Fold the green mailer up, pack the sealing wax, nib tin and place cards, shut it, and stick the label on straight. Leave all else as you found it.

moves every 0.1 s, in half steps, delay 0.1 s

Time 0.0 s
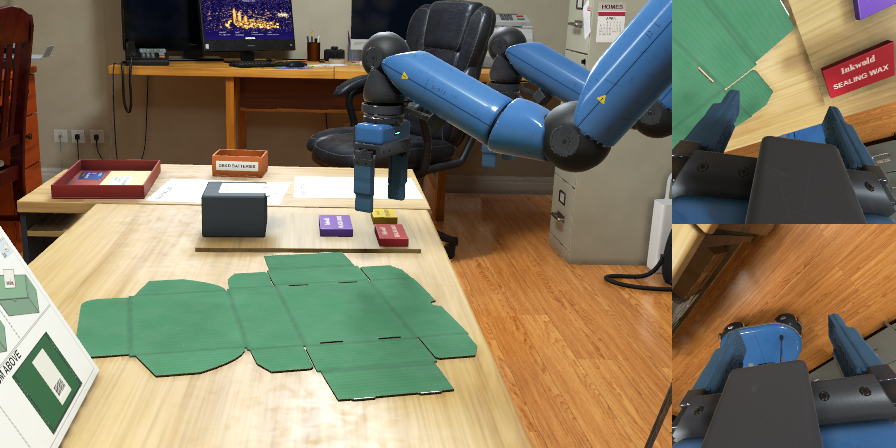C515 R584580679500600500553500585094e645546634 L519580584500600500553500585094e583544542

hold
R500494500 L500494500
R500484500e500484500 L500484500e500484500
R500468500e500468500 L500468500e500468500
R502456499e500460500 L502456499e500460500
R502450499e498458501 L502450499e498458501
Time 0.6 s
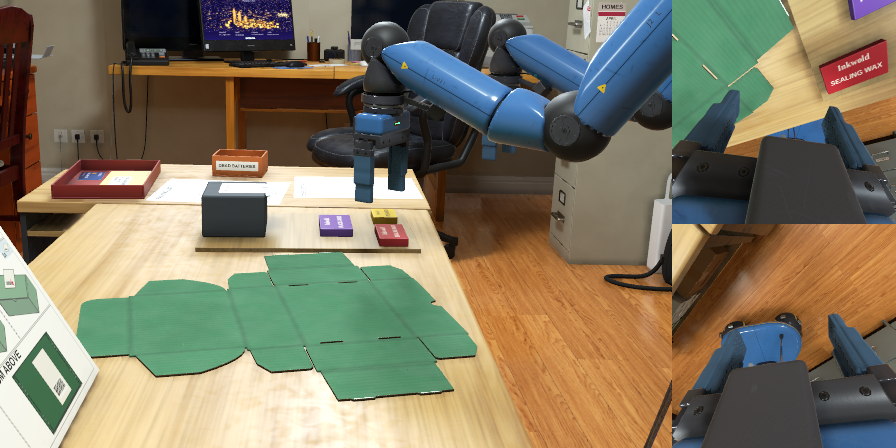C515 R584575679500600500553500585094e645543634 L519575584500600500553500585094e583541542

R500452500e498458501 L500452500e498458501
R500458500e500460500 L500458500e500460500
R500462500e500460500 L500462500e500460500
R500460500e500460500 L500460500e500460500
R500458500e500460500 L502458499e500460500
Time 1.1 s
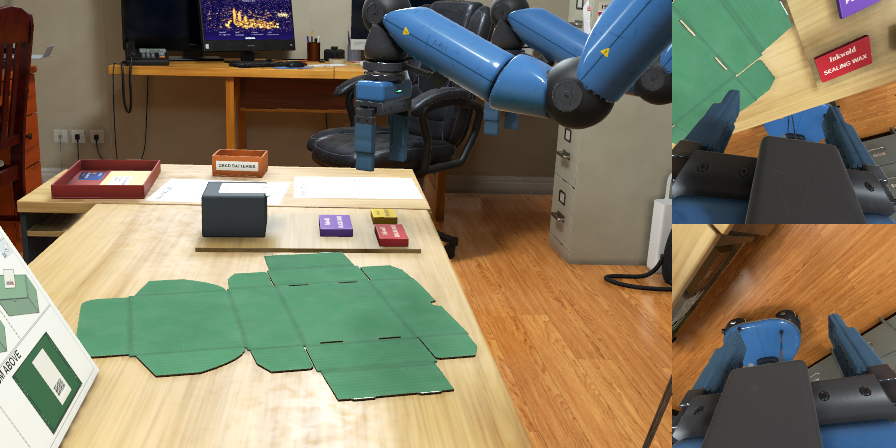C515 R584563679500600500553500585094e645531634 L519563584500600500553500585094e583530542

R502460499e500460500 L502460499e502460499
R502460499e502460499 L502460499e500460500
R500466500e502462499 L500466500e502460499
R500476500e503464497 L500476500e503464497
R500490500
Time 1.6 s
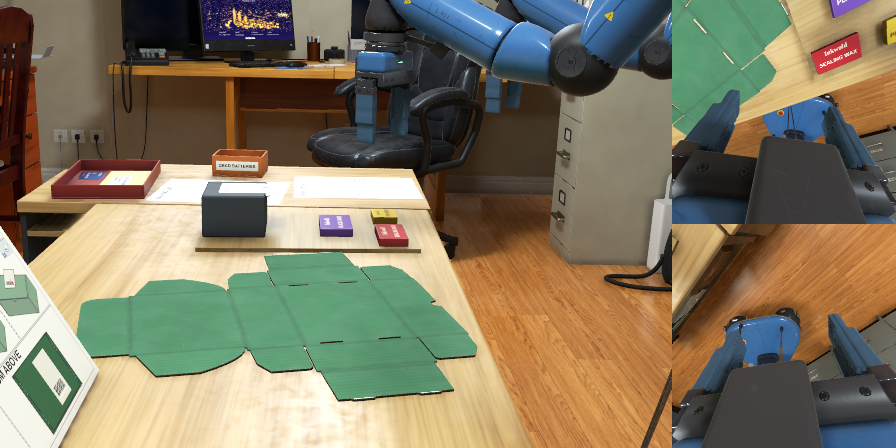C515 R584553679500600500553500585094e645520634 L519553584500600500553500585094e583518542

hold
hold
hold
hold
R513508484504498507460 L526506499505516512460
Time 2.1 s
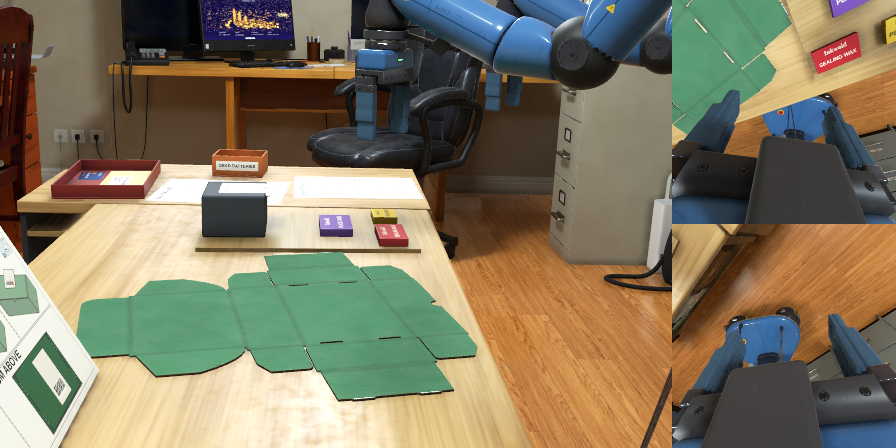C515 R584552679500600500553500585094e645518634 L519552584500600500553500585094e583516542

R524518466509496513460 L551514498508532525460
R533522458509494513460 L567518495508540525460
R533518458506494510500 L570518492506542522500
R531520460504494507500 L576522493502544514500
R530524461502494506500 L577524494497544508460
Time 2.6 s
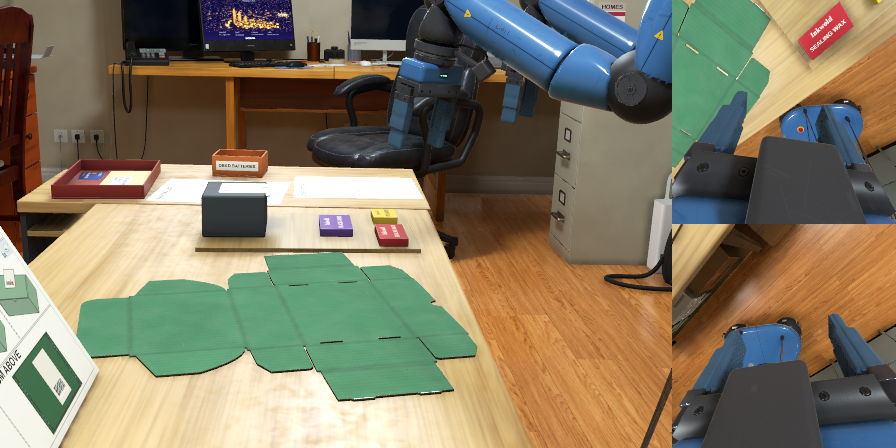C515 R590557670490599506550500587094e656525624 L534557583483598509577508563071e601526533

R528526462501494502500 L577526494493546504470
R528524462500494500500 L581526493492546499500
R531522460500494500460 L583526492492546499500
R533522458500496500460 L583524492490546501500
R533522458500496500500 L582524490490546501500
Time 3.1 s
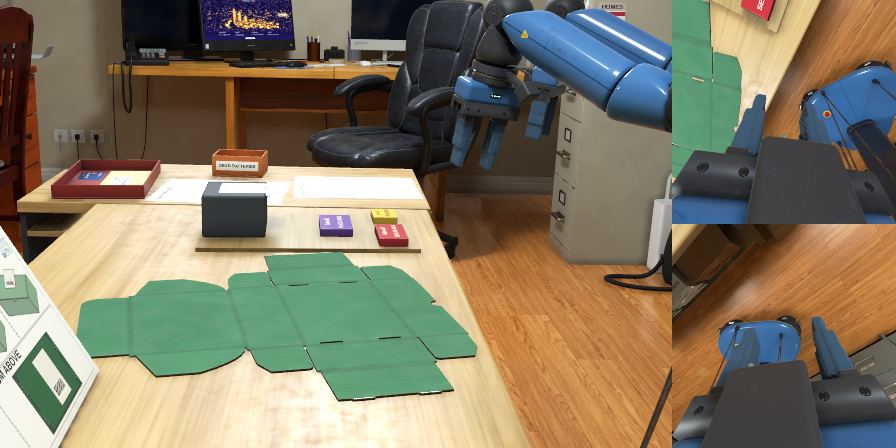C515 R599564659488599506545500589053e669530615 L556564581484598509596514523034e618531522

R531522460500494500500 L582524490490546498500
R530522461500494500500 L580524492490546498500
R530524461500494500500 L581526493492546499500
R531522460498494501500 L581526493490546501500
R530520461498494501500 L576522490492544499500
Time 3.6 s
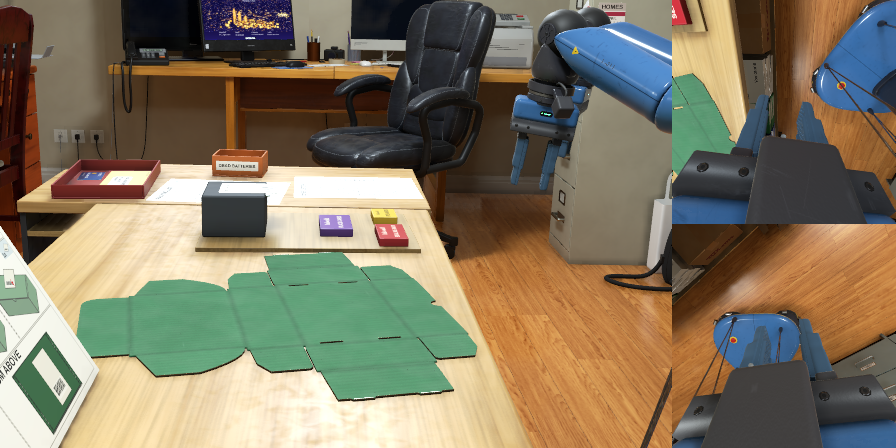C515 R607570648487599506540500592034e681532607 L579571578487599506597514478034e628532511

R517512477 L547512494494528500500
hold
R498500501
hold
hold
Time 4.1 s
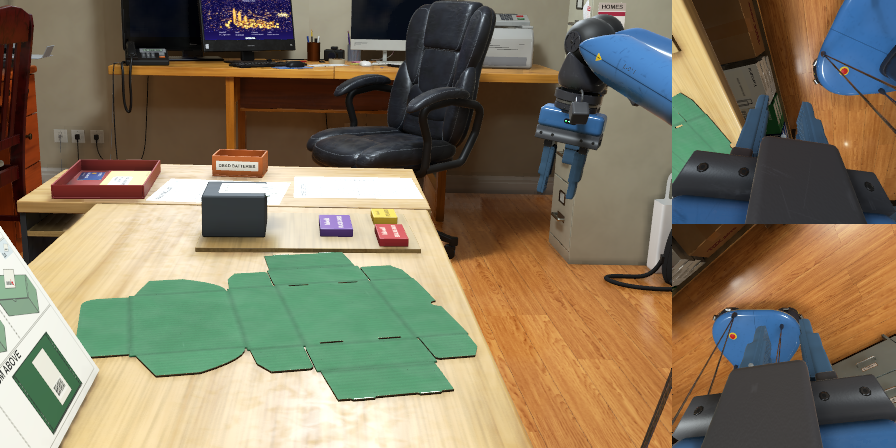C515 R610573644487599505538500592034e687532603 L587573577488599505591513462034e631531505

hold
L502500499 B501501503
B506505512
B512510525
B519516537
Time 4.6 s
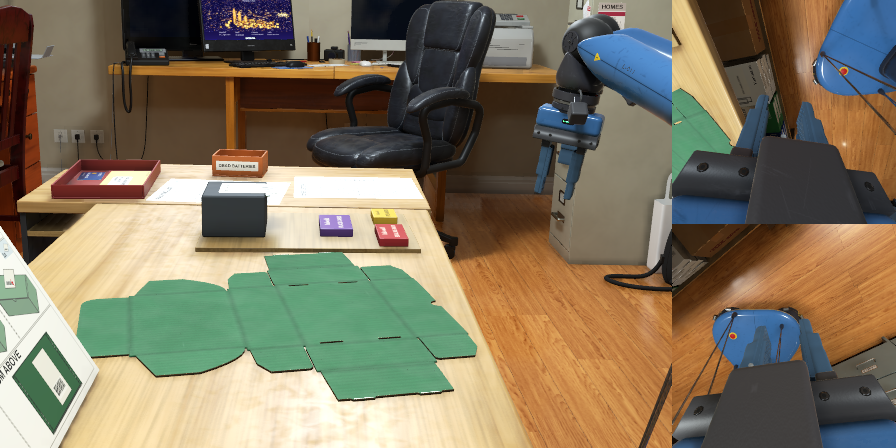C515 R607572642486599505536501593034e684532603 L585573575487599504592513464034e630531505

B524521549
B528526558
B531529566
B534531571
B534531573
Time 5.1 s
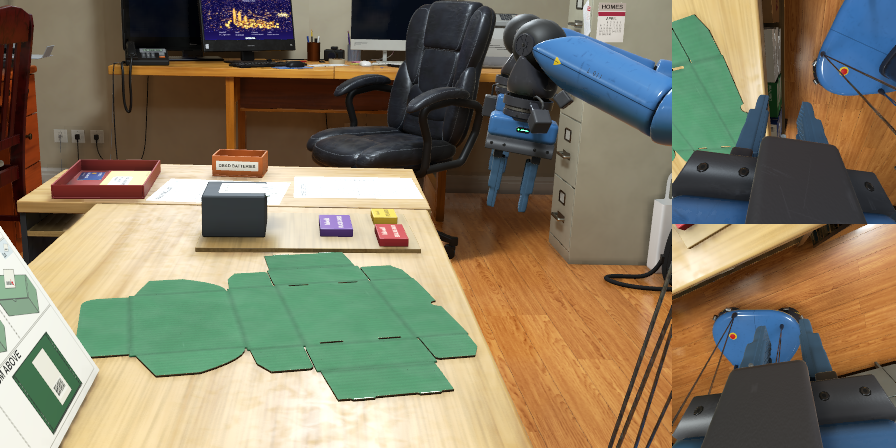C515 R568573622486599502515500599034e656532601 L561573551487599502598513485034e622531493

B534532574
B533531572
B532529567
B529526560
B524522551
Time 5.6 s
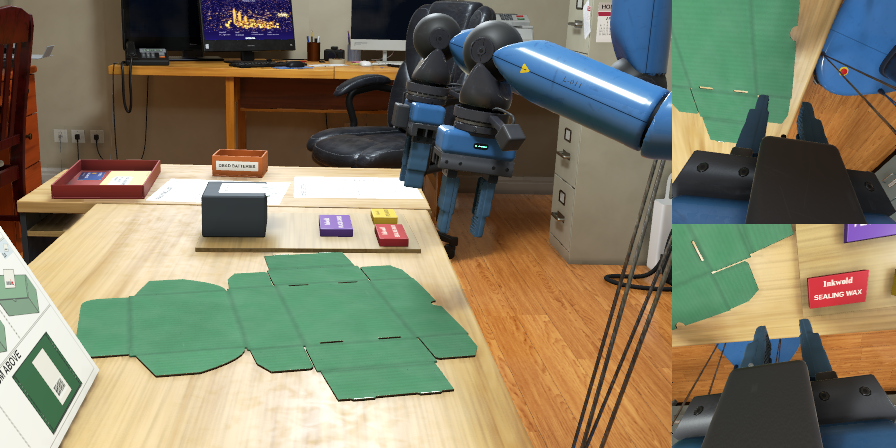C515 R528573585486599498488500599034e618532589 L540573515487599498598513512034e614531476

L504498502500500500500 B519517541
L505496503 B513511528
B507506515
hold
hold
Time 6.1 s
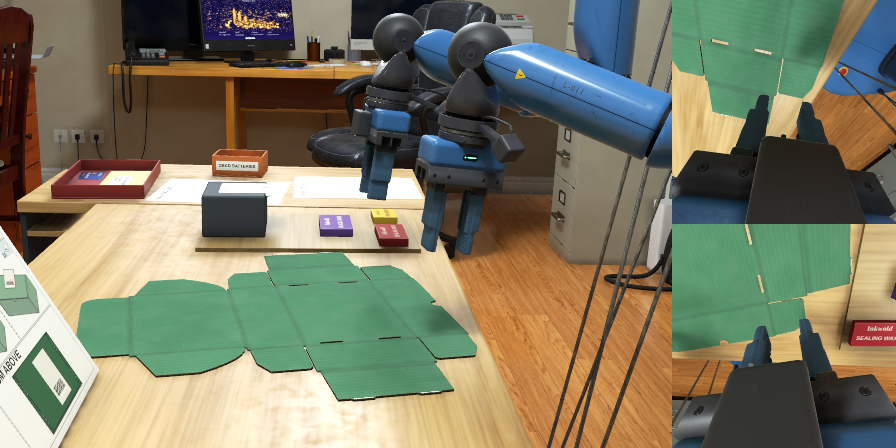C515 R515573566486599497477500597034e601532578 L535573498488599497597512523034e612531466

R503500503500500500500
hold
hold
hold
hold
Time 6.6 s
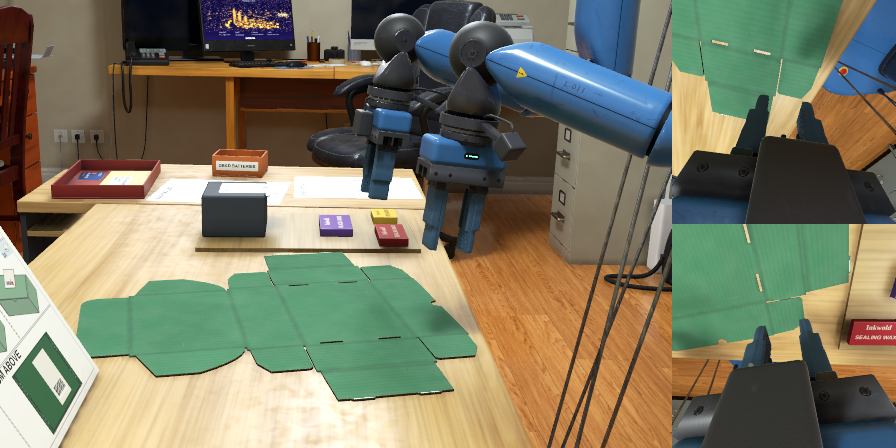C515 R515573566486599497477500597034e601532578 L535573499488599497597513523034e612531466

hold
hold
R503546500 L503546500502500493500
R502592499 L504592499504500486500
R502608499 L506606498504498486500
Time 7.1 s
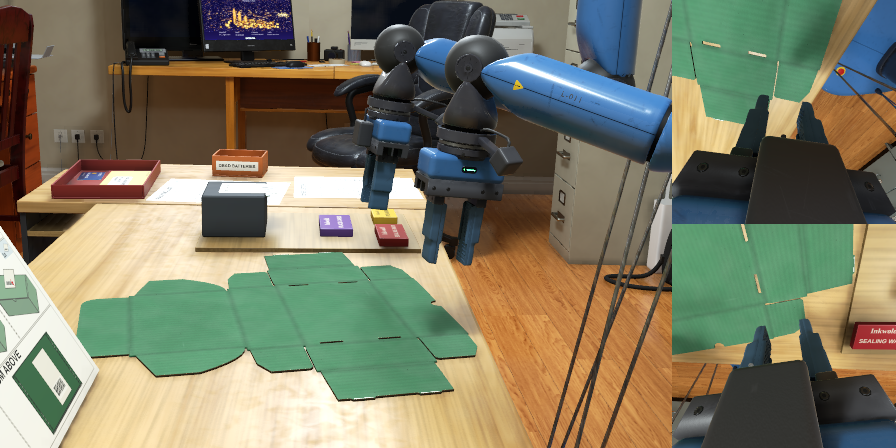C515 R516580567487599497477500597034e601532578 L535580499491600498597509523034e612531466

R502604499 L504602499504498486500
R504586499 L503584500
R503564500 L503562500500500497500
R503538500 L503536500
R502518499 L500516500
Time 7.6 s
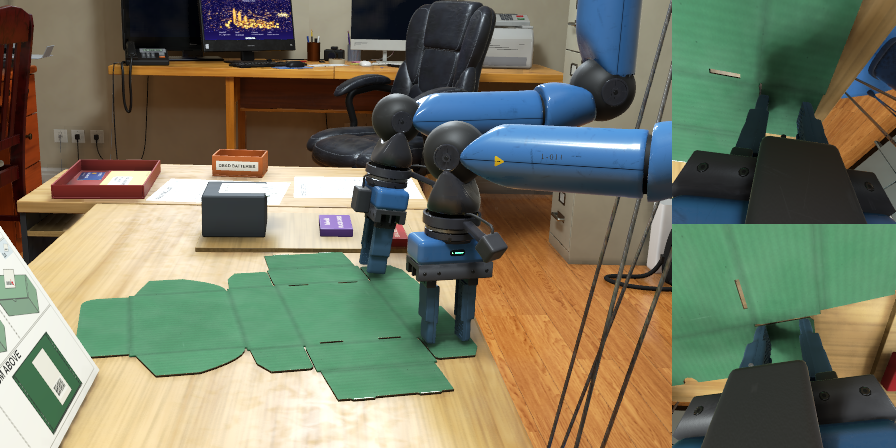C515 R516603566487599497477500597034e602532579 L536603499500600499597500524034e609532468

R500512500 L500510500
R500514500 L500514500
R500516500
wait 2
R502514496 L499512496
R503512492500502500500 L496510490500502500500
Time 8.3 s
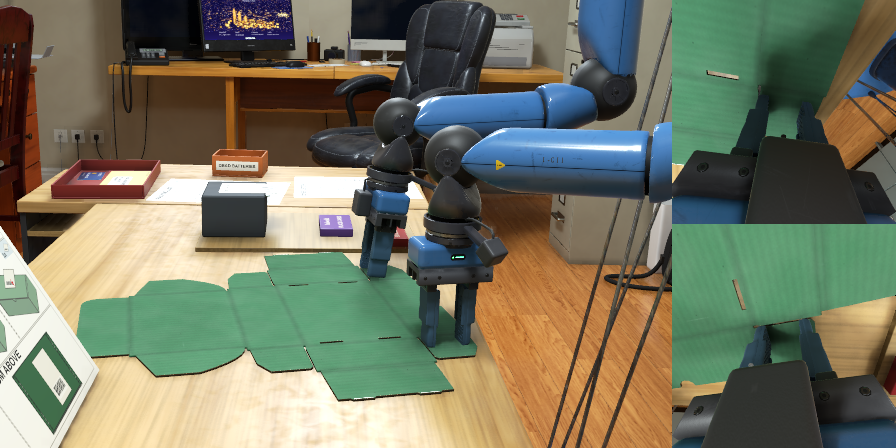C515 R516603566486599497477500597034e601532578 L536604499500600500597500524034e608532468

R507510481500506500500 L489510475500508500500
R512512468499510498500 L484510461500512500500
R514512461499512498500 L482510452500512500500
R514512459499512498500 L481510450499512498500
R514512459502512499500 L482510452497512500500
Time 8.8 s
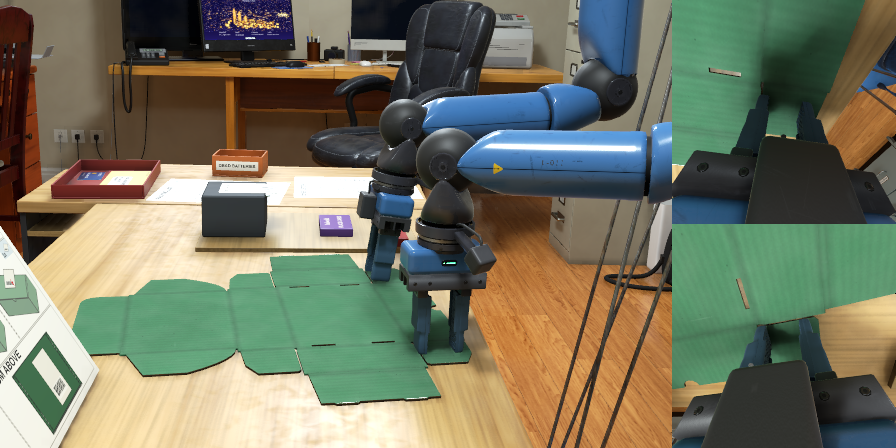C515 R518603561485599498484500599034e602532579 L533603492500600501599500516034e608532469

R513512463500512497500 L482510458500512500500
R509512471499510498500 L487512466500508500500
R506512479 L490510477497506500500
R504512486 L494510484
hold
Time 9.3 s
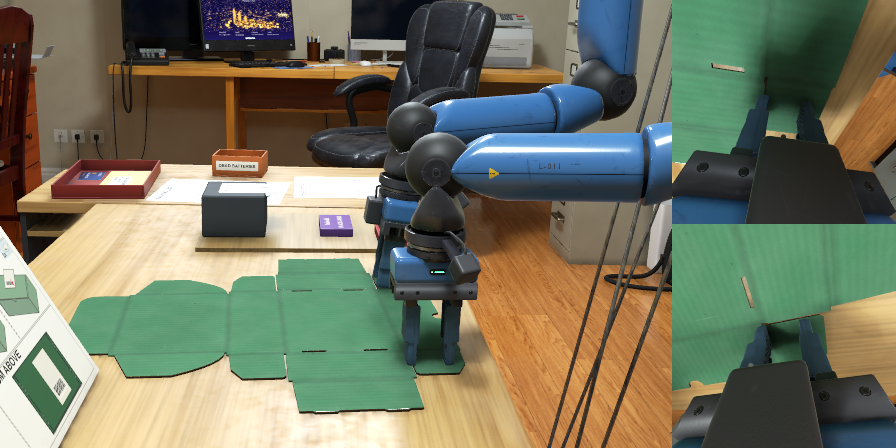C515 R520603554486599499492500600034e602532580 L530604484500600500600500508034e607532470

L498510494500500500500
hold
R500506494500502500540 L500506497
R490482482500500500540 L512480508
R474458467500498500540 L528456523500498500500
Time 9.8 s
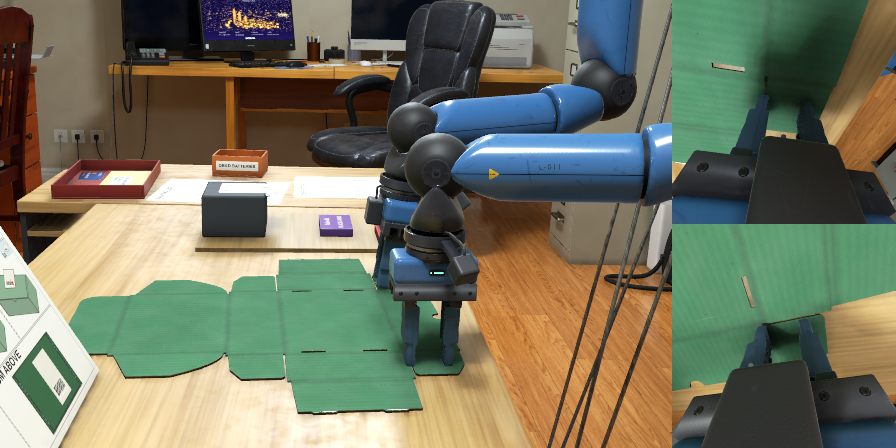C515 R520603553486599499493500600034e602532580 L530603484500600500600500507034e607532470

R454462450498498501540 L545462543
R442482439498498501540 L561484558500496500500
R437494433500498503539 L566498564
R434498430500498503500 L562504563500496500500
R434502433500498503500 L542518543
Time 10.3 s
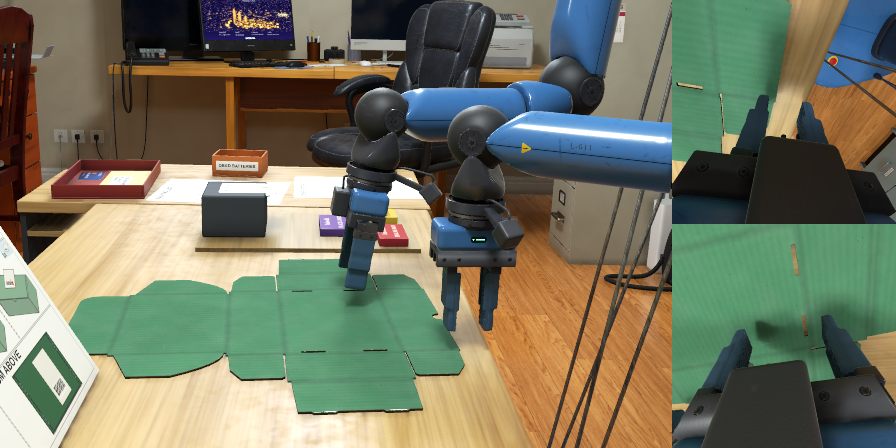C515 R505596537484599499491499600087e588531574 L544597497499600499600501510034e616531465

R438510437500498503500 L523532520
R461524457498498501500 L508524506
R484536482498498501500 L503508503
R497532497
R501518502
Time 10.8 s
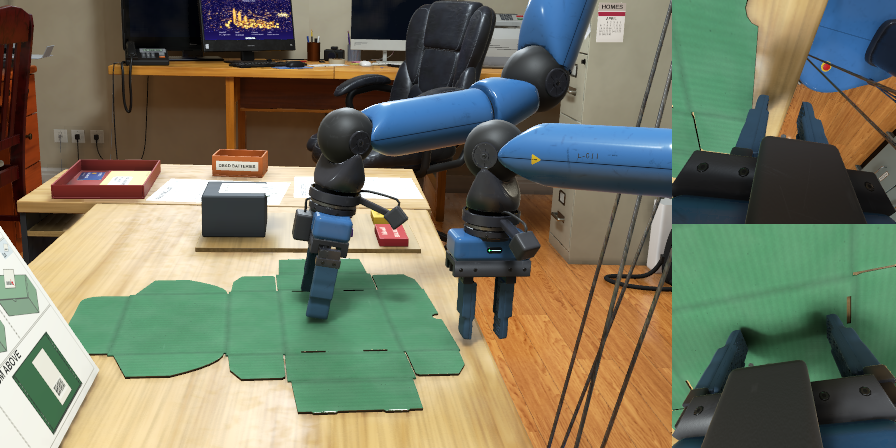C515 R494603526483599499489499599090e573527565 L548602502500600500599500511034e617530463

R503514503
R503520503
hold
hold
hold
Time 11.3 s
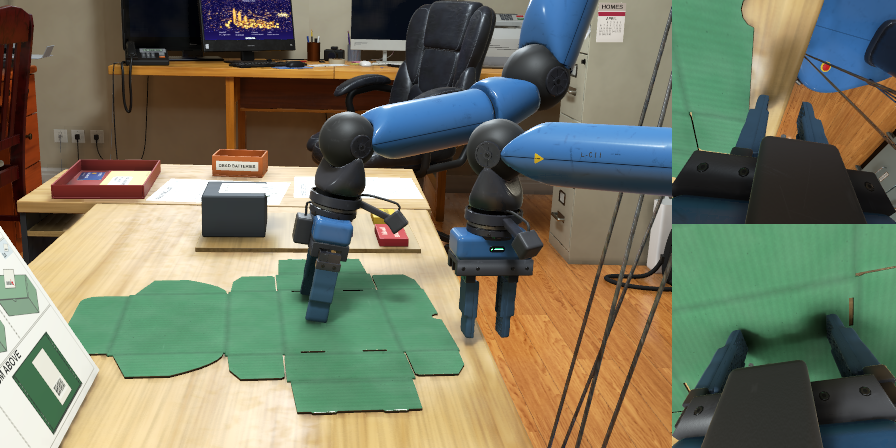C515 R494603526482598498489500599090e572527564 L549602502499600500599501511034e617530463

R503520503
L494500500
L493500498
hold
hold
hold
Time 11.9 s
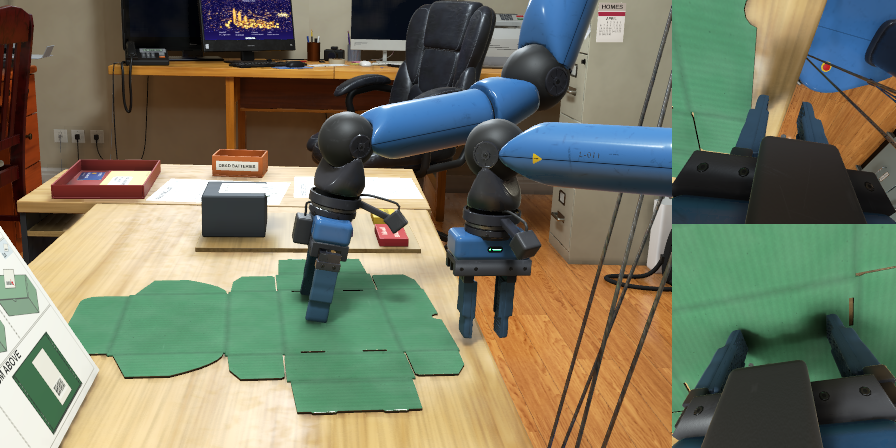C515 R494603526482598498489500599090e572527564 L548602502499600500599501511034e617531463

L492510499
L485518497
L479514497
L477504498
L485492497
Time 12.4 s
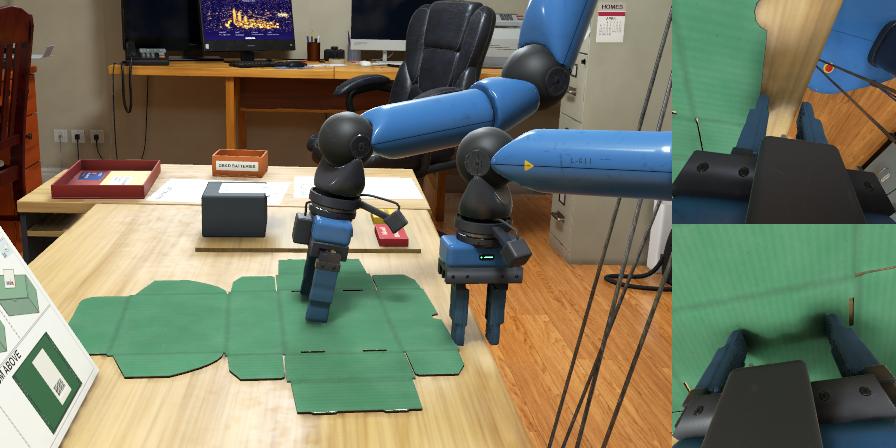C515 R494603526482598498489500599090e572527564 L546604501500600500599500511033e615531464

L484480500
L482468500
L479460500
L472456501
L466456500
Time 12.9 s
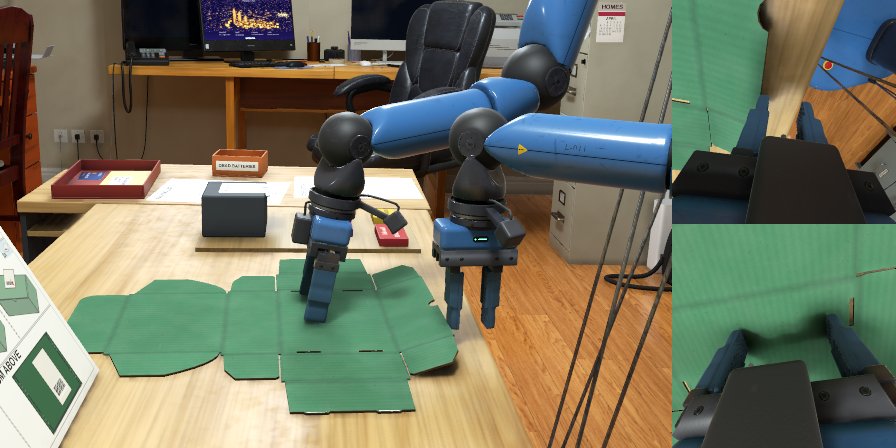C515 R493603526482598498490500599090e572527564 L544597501501600499599499511033e614531465

L463460500
L456468498
L444486496
L433502492
L433508492
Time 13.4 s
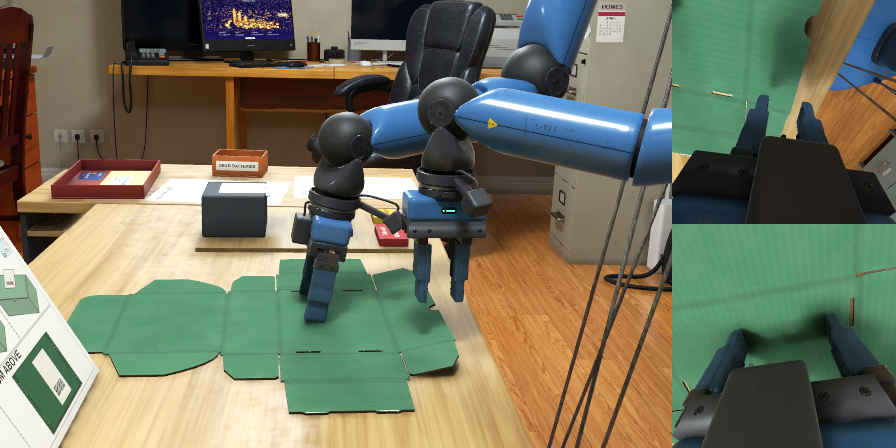C515 R493603526482598498490500599090e572527564 L532590500500600500599500511034e607532469

L437512494
L445520495
L455528494
L468532496
L477532498
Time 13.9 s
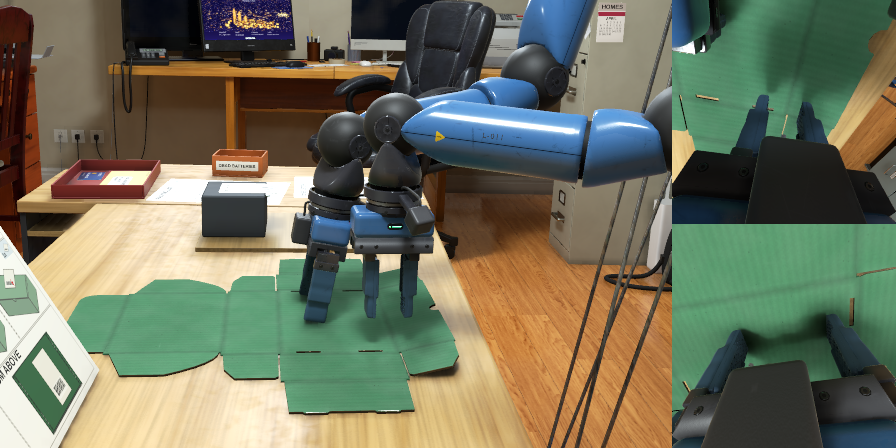C515 R493603526482598498490500599090e572527564 L517595498500600500599500511034e594531474

L486532499
L494528500
L497516500
L497506500
hold
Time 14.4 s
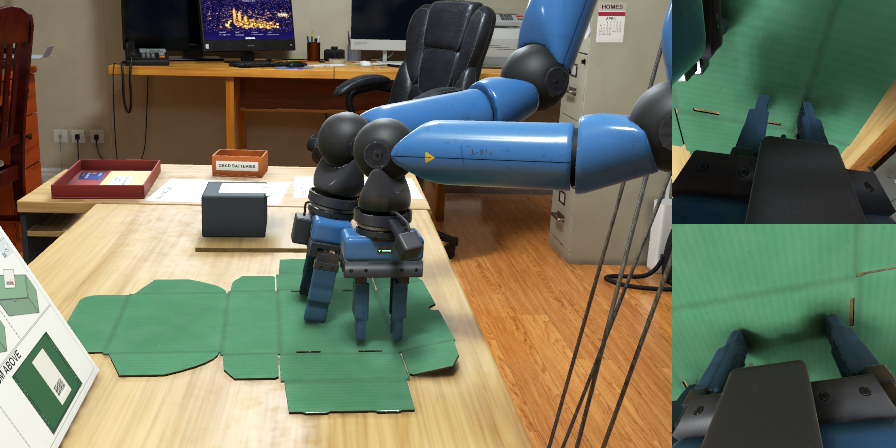C515 R493603526482598498490500599090e572527564 L515602498500600500599500511034e590531475

hold
L511472501
L531446502
L559464504
L582496506
L592510508500502497500
